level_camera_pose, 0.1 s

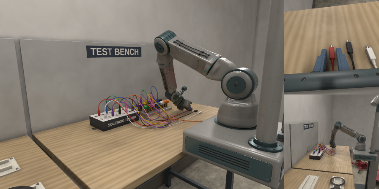R 316 360 1273, 61 56 56, 67 0 -74, 21. Base. Camera 377, 0 20 98, 100 1 0
R579590568561556556567500426021 B500500500

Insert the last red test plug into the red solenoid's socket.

R579591568561556556567500426021
